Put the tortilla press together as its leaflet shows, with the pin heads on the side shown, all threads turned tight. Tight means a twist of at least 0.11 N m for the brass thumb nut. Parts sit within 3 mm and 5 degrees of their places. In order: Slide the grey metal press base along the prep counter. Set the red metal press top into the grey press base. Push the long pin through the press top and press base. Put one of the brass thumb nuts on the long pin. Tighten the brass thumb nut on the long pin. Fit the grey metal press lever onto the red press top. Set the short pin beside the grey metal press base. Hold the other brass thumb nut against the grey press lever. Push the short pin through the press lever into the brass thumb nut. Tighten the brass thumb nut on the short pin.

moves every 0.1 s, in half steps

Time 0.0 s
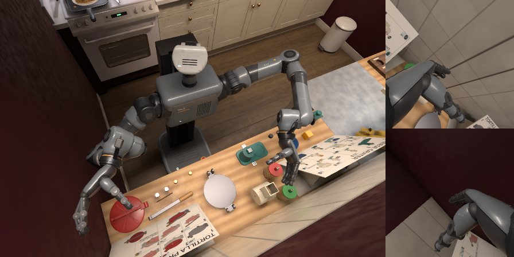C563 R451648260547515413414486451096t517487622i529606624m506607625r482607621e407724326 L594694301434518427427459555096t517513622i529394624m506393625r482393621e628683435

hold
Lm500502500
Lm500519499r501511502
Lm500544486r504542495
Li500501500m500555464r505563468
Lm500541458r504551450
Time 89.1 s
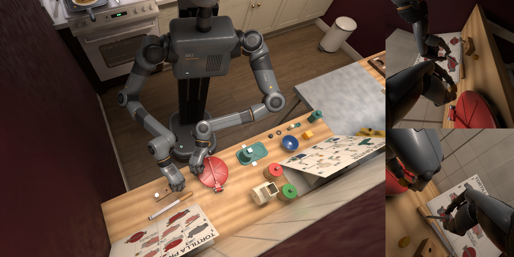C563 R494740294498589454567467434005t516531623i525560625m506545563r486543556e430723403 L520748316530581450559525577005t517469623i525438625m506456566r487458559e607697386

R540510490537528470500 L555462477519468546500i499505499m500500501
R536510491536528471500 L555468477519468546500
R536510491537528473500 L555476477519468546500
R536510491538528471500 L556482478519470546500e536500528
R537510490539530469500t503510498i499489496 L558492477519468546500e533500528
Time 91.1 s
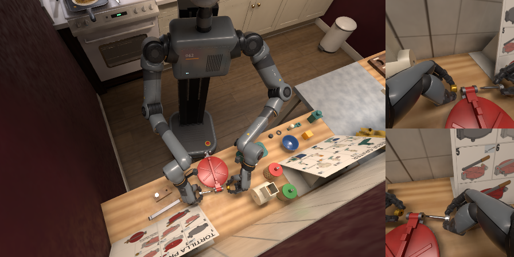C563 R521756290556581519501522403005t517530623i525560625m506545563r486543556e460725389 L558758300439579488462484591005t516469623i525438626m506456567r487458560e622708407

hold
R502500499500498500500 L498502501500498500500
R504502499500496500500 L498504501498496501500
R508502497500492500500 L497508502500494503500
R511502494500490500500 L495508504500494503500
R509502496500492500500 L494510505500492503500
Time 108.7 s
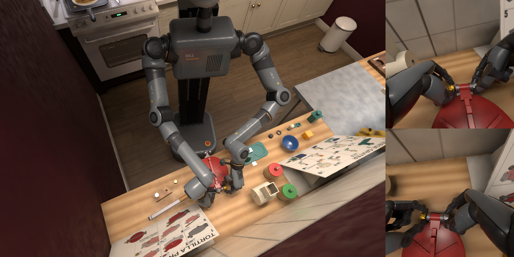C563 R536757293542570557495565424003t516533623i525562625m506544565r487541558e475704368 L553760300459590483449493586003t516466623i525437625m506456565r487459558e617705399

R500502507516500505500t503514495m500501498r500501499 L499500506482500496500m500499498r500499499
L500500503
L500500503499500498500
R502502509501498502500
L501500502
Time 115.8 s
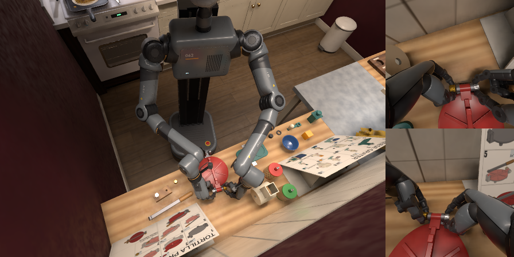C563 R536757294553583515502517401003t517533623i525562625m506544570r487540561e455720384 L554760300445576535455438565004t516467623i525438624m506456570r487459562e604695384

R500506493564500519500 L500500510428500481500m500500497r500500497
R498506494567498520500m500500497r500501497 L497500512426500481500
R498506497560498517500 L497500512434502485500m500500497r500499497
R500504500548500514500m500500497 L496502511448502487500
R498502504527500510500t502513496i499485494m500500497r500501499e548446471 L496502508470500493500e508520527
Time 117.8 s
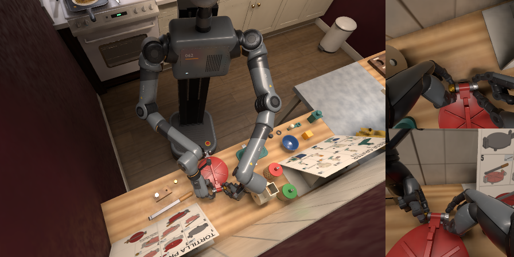C563 R536757295556583505502504400008t518531622i525567625m506544563r487542557e454724389 L554759300442567546458426553011t516472623i525434625m506456568r487459560e595691378

R503506500499500498500i500499500 Lm500500504r500500503
Lr500500502
R500508500500500500500t498496501 Lt500501501r500500502
Rt499498501i500498500m500500512r500498510 Lt500499501i500503500m500500503r500500503
Rt500500501i500496500 Lt500497501i499505500r500500503
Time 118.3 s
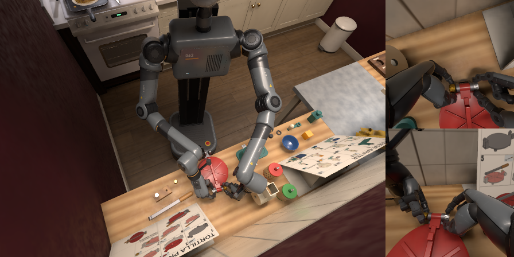C563 R536757294556583505503504400007t517531622i525566625m506544564r487542557e454724389 L554759300442567546458426553012t516473623i525434625m506456572r487460564e596691378

Lt500495500
Rt499501501i500501500 Lt500494500i500499500
Rt499497501i500499500 Lt500495500
Rt500502499i500493498m500500499r500500499 Lt501499499i500503499
Rt500507498i499486496m500500497r500500497 Lt501494498i499510498m500500499r500500498
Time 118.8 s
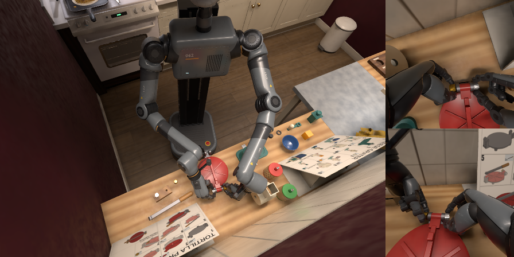C563 R536757294556583505503504400004t518533623i525564625m506544575r487540567e454724389 L554759300441567546458426553006t517467624i525435625m506456575r487460567e596691378

R501504502t501511496i499484494 Lt502488496i499516496m500500497r500500497
R501504502504500502500i499485495m500500497r500500497 L500500500496500498500t502485495i499516495
R500504500519500506500t501512496m500500497r500500497 L500498503478500494500t502484495m500500497r500500497
R500504497534500509500m500500497r500500497 L499496506462500489500t502484495m500500497r500500497
R501504494548500514500m500500497r500500497 L500498507446500485500t503484495m500500497r500500497
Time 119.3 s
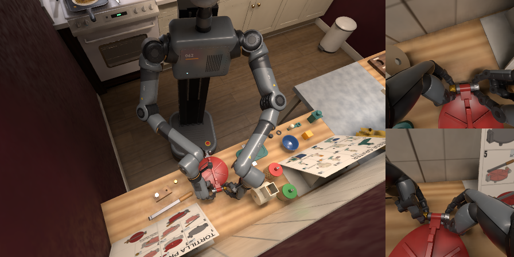C563 R536757294554583512502513401003t517534622i525563624m506544570r487540562e456721384 L554760299444573538456434561003t516467623i525439625m506456571r487460563e605694383

R500504493562500519500m500500497r500500497 L499500508431500481500m500500497r500500497
R498504494564500519500 L497500512427502482500
R499504496559498519500m500500497r500501498 L497502512434502485500m500500497r500499497
R499506498551498515500 L496504511445500486500
R497502502532500509500t502512496m500500497r500501498e553436463 L496502508467500492500m500500497r500499498
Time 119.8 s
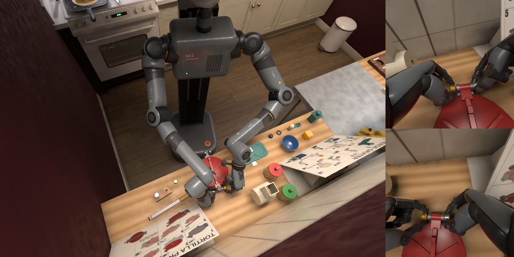C563 R536757293543573554497560420003t517533622i525562624m506544566r487541558e475702366 L554760300457590489450487586003t516467623i525439625m506456567r487459558e619703399

hold
R496502505 L498502501497500500500t503486495i499516494m500499498r500499499
Rm500501499r500501499
hold
Rt501509497i499488496r500501500 Lt502489497i499513495
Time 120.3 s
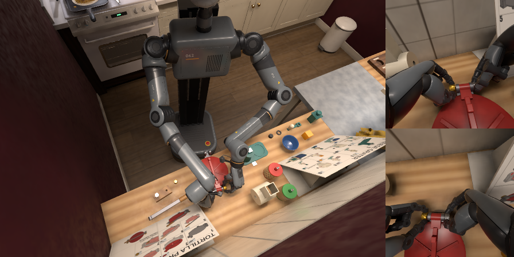C563 R536757293541569560495567426004t517534622i525563624m506545563r486542556e477698365 L554760300459589480450497587003t516466623i525438625m506455564r486458557e619705401

Rt501504499i500495499r500500501 Lt501496499i500505499
R498502507497498500500t500499500i500501500m500499501r500499500 L500500500506500501500t500501500i500499500
R499502508479498496500t500499500i500501500r500499500e460552527 L502500496525500506500i500499500
R496502508460500490500t500498500i500501500 L502500493546500511500t500502500i500499500
R496500508442502483500t500498500e421596571 L504498489565498517500t499503500i500498500e463466443
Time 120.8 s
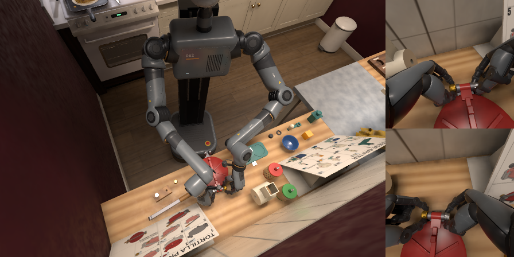C563 R536758294543576549497555417006t517532622i525566625m506544564r487542556e469707370 L554760300455589496451479584006t516467623i525436625m506455563r486458557e618701396

R497500510433500480500 L505500486577498520500t499505500i500496500e435468429
R500498510437500482500 L502498489573500521500i500497500
R500498507448500484500i500500499 L500496493559502516500t500502500
R502502506460500487500 L500500497547502513500t501501500m500501502r500501502
R501504504477500492500 L500500500526500508500i500501500m500501506r500501505
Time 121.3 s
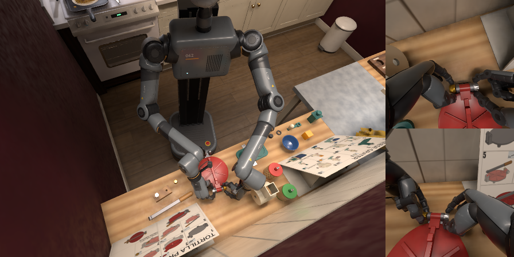C563 R536757294555583508502508400007t518531622i525566624m506544564r487542556e455724388 L554760300442569544458429556012t516473623i525432625m506455564r487458557e597692379

Rt499499500 Lt501501501m500502507r500502506
Rt498498501 L504500499500500497500m500501507r500501506
Ri500500501 Lm500500505r500501505
Rt499497501 Lm500499504
Rt499496501 Lr500500502
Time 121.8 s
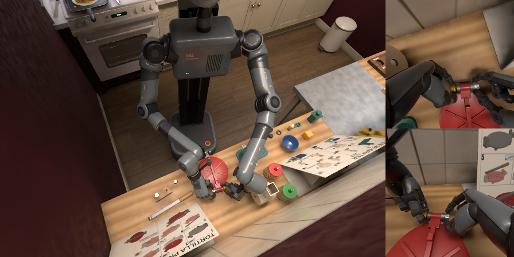C563 R536758294556583505502504400006t517533622i525567625m506544564r487542556e455725390 L554759300442567547458426553012t516474624i525433625m506457574r487460566e595691378

Rt499494502i500497500m500500511r500499510 Lt500496500i499505500
Ri499494500 Lt500494500i499507500
Lt500494500i499507500
Rt500501500i500496499 L500500500t500494500i500501499
Rt500507498i499492497m500500498r500500498 Lt501498499i500505498
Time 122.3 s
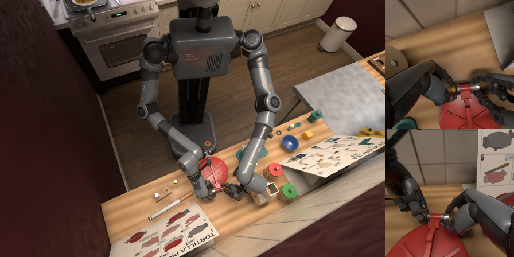C563 R536757294556583505502504400005t517532623i525563626m506544575r487541566e455725390 L554760299442567546458426553006t516469624i525437626m506456575r487460567e595691378

Rt501513496i499487495m500500497r500500497 Lt501492497i499511496m500500499r500500499
Ri499486494m500500497 Lt502487496i499517495m500500497r500500497
Rt502513496i499485494m500500497r500500497 Lt502484495i498519493
R501502502503500500500i499486495m500500497r500500497 L500500500494500499500m500500497r500500497
R500502500519500506500m500500497 L500498503478500494500m500500497r500500497
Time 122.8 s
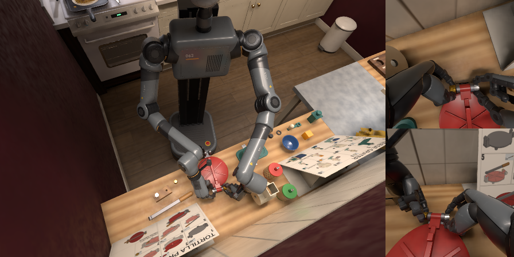C563 R536758294556583505502505400003t516533622i525562624m506544570r487541562e455725389 L554760299442568545458427554004t515468623i525439625m506456572r487460563e596692378

R502502499534500509500m500500497r500500497 L499496506462500489500i499517494m500500497r500500497
R502502496548500514500 L499498508446500485500t504484495m500500497r500500497
R500504493562498519500m500500497r500501497 L498500511430500483500
R500504493567498520500 L496500515424502482500m500500497r500499497
R499504496560498517500m500500497 L495502514434502485500
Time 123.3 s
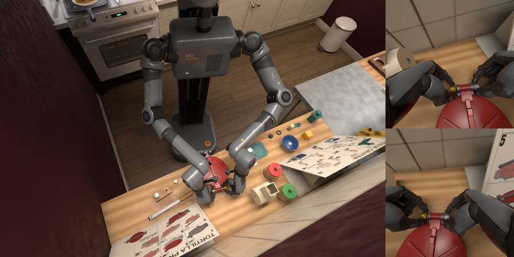C563 R536758293546578543499549413003t517534622i525563624m506544566r487542558e467711372 L554760300454589503451472582004t516468624i525440625m506456567r487459559e616701394

R500504497548500514500m500501498r500501499e571408442 L496504511446502488500m500500497
R498502501527500510500 L496502508467500492500r500499499
L496502505488500497500
R496500505501500502500 Lt503485495m500499499r500499499
hold
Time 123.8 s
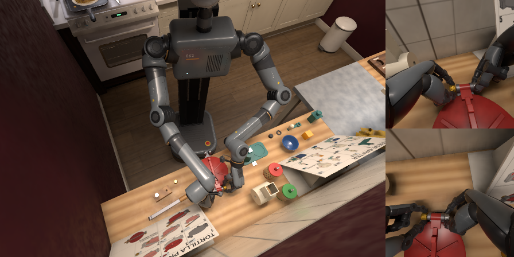C563 R536757293541569560495567426004t516534622i525563624m506545564r486542557e477698365 L554760300459589479450497587003t516467623i525439626m506456564r487458557e619706402

Rt502509498i499489497 Lt502489497i499514495
Rt501503499i500496499 L498502501503500500500t501496499i500505498m500501500
R499502506494500499500t500499500i500501500 L500502500508500501500t500501500i500499500
R499502508478498494500t500498500e457554529 L502502496528500507500t500502500e496472471
R496502508459498488500t499498500i500501500 L504502492548498511500t500503500i500500499
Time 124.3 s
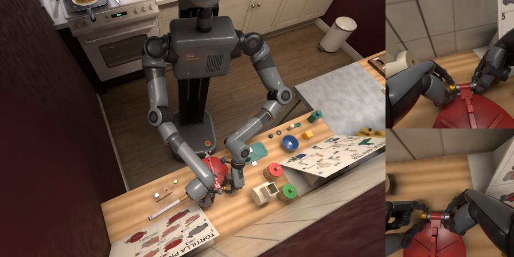C563 R536758294542572555496562422006t517533623i525566625m506545564r486543557e473703367 L554760300457589487450488586005t516467623i525436626m506456564r486457557e618704399

R495500506442500483500t500498500 L504502489565498517500t500504500i500499499
R499498508433502480500 L503500488577500520500t500507500i501495499m500500502r500501502
R502498509438500481500 L502498489572500519500t500507501m500500506r500501505
R502498509448500484500 L500496493558500517500i500498500m500501507r500502506
R500502507460500487500 L500500497544500512500t501500500m500500506r500501506
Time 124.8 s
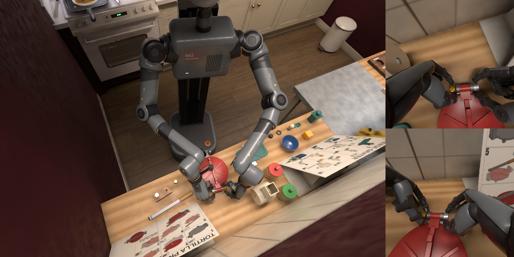C563 R536758294552584517502518402008t517531622i525566625m506545564r486543557e455722385 L554760299444575535455437564014t516475623i525432625m506456568r487459560e602693381

R502504506477500492500t499499500 L500500497525500506500i500501500m500500505r500501505
L502500499508500501500i500501500
Rt498497501 Lm500500502r500500502
Ri500500499 L503500500
Rt498496501 Lm500500501
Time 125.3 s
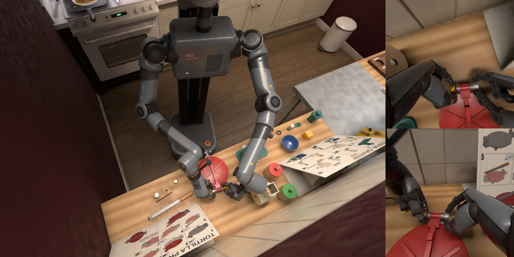C563 R536758294556583505502504400006t516533622i525566625m506545564r486543557e454724389 L554759300441566546458426553013t517474623i525433625m506457574r487460566e595691378

Rt499495501
Rt499493502i500502500m500499503r500499502 Lt500501500
Rt501494502i500498501m500499511r500498510 Lt500496500i500505500
hold
Ri500496500 Li500505500
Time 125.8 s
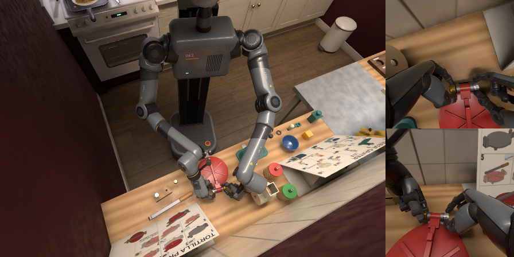C563 R536758294556583505502504400005t517533622i525566625m506544573r487540565e454724389 L554760300441567546458426553009t517472623i525436625m506457575r487460566e595691378

Rt500496501i500499500 Lt500497500i500499500
Rt500503499i499494498 Lt500497501i500499500
Rt501508498i499489497m500500497r500500497 Lt500497500
Rt501512497i499485495 Lt500495500
Rm500500497r500500497 Lt500496499i499505499
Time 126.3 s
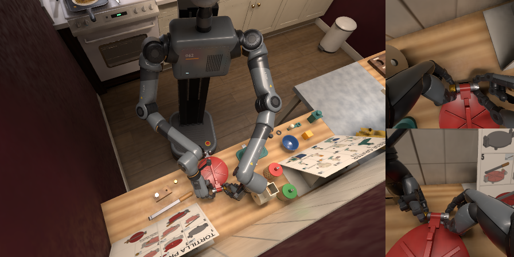C563 R536758294556583505502504400003t517534622i525564625m506544572r487541564e454724389 L554759300441567546458426553006t517468624i525435625m506457575r487460566e596691378

Rm500500497r500500497 Lt501491497i499511496m500500498r500500498
Ri499486495m500500497r500500497 Lt502486495i499517494m500500497r500500497
R503502500510500503500m500500497r500500497 L500500500488500497500t502485495m500500497
R503502498526500508500t502511496m500500497r500500497 L500498503468500491500t502488496i499512496m500500497r500500497
R502502496540498510500 L500496507455500486500t502490497i499511497m500500497r500500497
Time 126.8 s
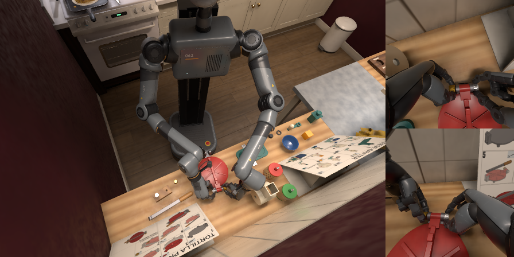C563 R536758294554583512501513401003t516534623i525563624m506544568r487541560e455722386 L554760299444573539456434561003t516467623i525438624m506457571r487460563e602693381

R502502493554498515500t502512496m500500497r500501498 L502498509440500483500t503488496i499512496m500500497
R502502493564500519500 L500500510426502481500t503486496i499515495m500500497r500500497
R501502494562500519500 L497502512430502483500i499514495m500500497
R502504496555498517500m500501498r500501499 L496502511439502485500t502485495m500500497r500499497e533536555
R502502499541498512500 L496502508454502489500m500500497e517530540
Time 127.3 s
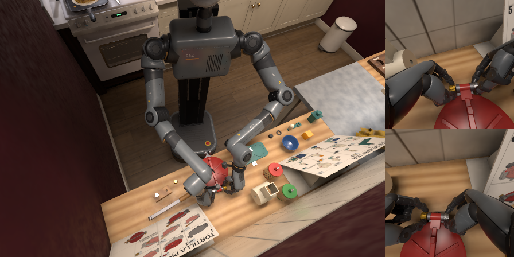C563 R536758293543572554497561421003t516534622i525563624m506544565r487542558e472704367 L554760300458590489450487586003t517467623i525438625m506456566r487459559e619702397

R498500501519500506500 L498502507476500495500
L500502503m500499498r500499499
hold
hold
Rt501506498i499492498 Lt501493498i499509497
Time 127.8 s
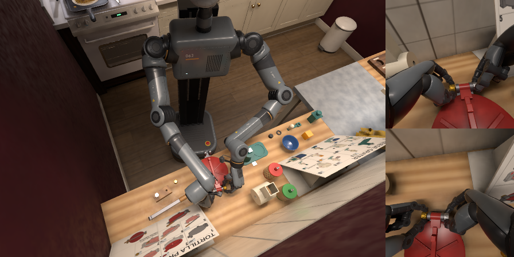C563 R536757293541568560495568427003t516535622i525564624m506545563r486542557e478698365 L554760300459589480450497587003t516466623i525437625m506455564r487458557e620704400

R501502504493500500500t500501500i500499500 L500500500507500502500t500499500i500501500
R500502507475500494500t500499500i500501500 L502500496528500507500t500501500i500499500m500501501
R499502508456500488500t500498500i500501500e431586551 L504500492548500511500t500502500i500499500
R496500508441500484500 L506500488566498515500t500502500i500498500e458468444
R498498507431500481500 L505500486577498520500t500503500i500498500e431472431
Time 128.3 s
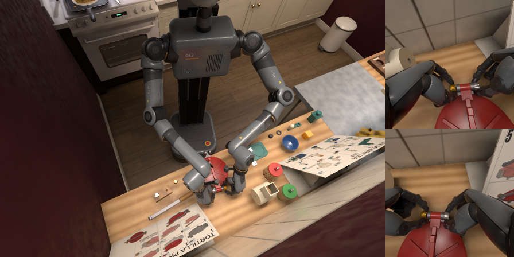C563 R536758294546580539499545411007t516532622i525567625m506545563r486542557e465713375 L554760300452587508451465580008t516470623i525435625m506456564r487458557e615698392

R500498507438500481500 L501500492571500522500
R500498507448500484500 L500496493558502517500
R502502506460500487500 L501498494544500512500t500501500m500500501r500501501
R504502505477500492500t499499500 L500498497525500506500t500502501m500500505r500501505
Ri500499499 Lm500500506r500501505
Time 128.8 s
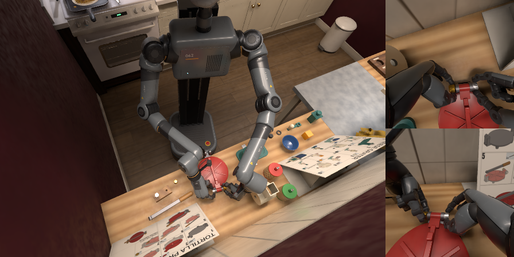C563 R536758294555583506502505400005t517534622i525567625m506545563r486542557e455725389 L554759300441566546459426553010t516472623i525434625m506457566r487459559e595691378

R501500502496500498500t499497501 Lt500502501m500500506r500501506
Lm500500505r500501505
Lm500500504
Rt501497501m500499511r500498509 Lt501494500i500505500r500500502
Rt501503500i499494499m500498509r500498507 Lt501493500i500506500r500500501
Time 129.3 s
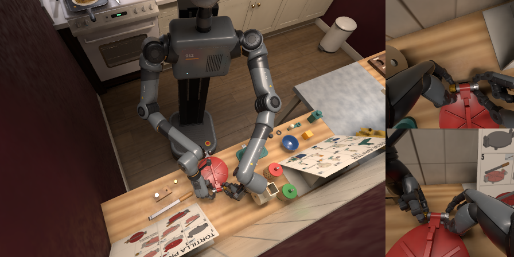C563 R536758294556583505502504400005t517534622i525567624m506544566r487541559e455725390 L554759299441566546458426553010t516472624i525434625m506457574r487460566e595691378

Rt501509498i499488497m500499503r500500503 Lt500493500i499506500
Rt501510497i499488497m500500497r500500497 Lt500494499i500500499
Rt501511497i499487497r500500497 Lt500495498i499507498
Rm500500497r500500497 Lt501489496i499513495m500500498r500500498
R503500500t502511497i499487496m500500497r500500497 Lt502485495i498519494m500500497r500500497
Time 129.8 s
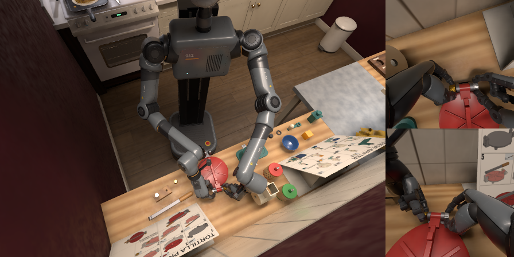C563 R536758294556583505502504400002t516535622i525565625m506544568r487541560e455725390 L554759299441567546458426553004t516467624i525437625m506457574r487460566e595691378

Rm500500497r500501497 Lm500500497
R503500500504500502500 L501500502493500498500m500500497r500500497
R502500499519500506500t502512496i499488496m500501498 L501498502477500492500i499516494m500500497r500500497
R502500496534500509500r500501499 L501498504460500490500t503484495m500500497r500500497
R502500493547500513500t502510497i499491497m500501498 L500498507445500486500
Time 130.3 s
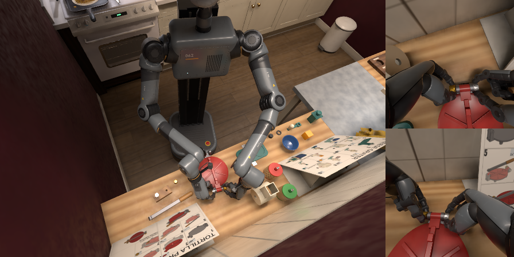C563 R536758294553583516501518402003t516535622i525564624m506544564r487542557e457722385 L554760299445576535455438564003t516467624i525439625m506456569r487460561e604694383

R501502492560498517500t502508498i499492498r500501499 L500500510431500481500m500500497r500500497
R501502492564498519500i500493498 L498500514427502479500
R502502493558500517500t502510497i499492498 L497502512434502485500
R502504496548500514500t502511496i499490497e573406443 L497504510446502488500m500499498r500499499
R500502500527500510500t502513496i499489497 L498502507467500492500
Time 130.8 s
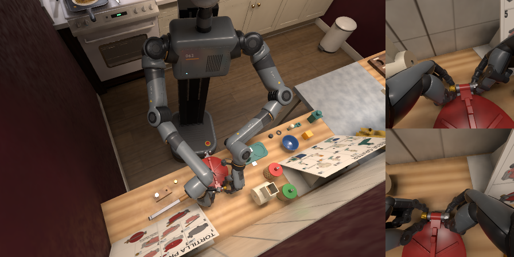C563 R536758293542570558496565424003t516535622i525564624m506545563r486543556e475701366 L554760300458590485450492586003t516467624i525439625m506456566r487460558e619704399

R498500501508500504500t503512496i499488496
Lm500499498r500499499
hold
Rt502509497i499490497 Lt503489497i499512496m500500499
R500502503497500500500t501503499i500497499 Lt501496499i500504499m500501501
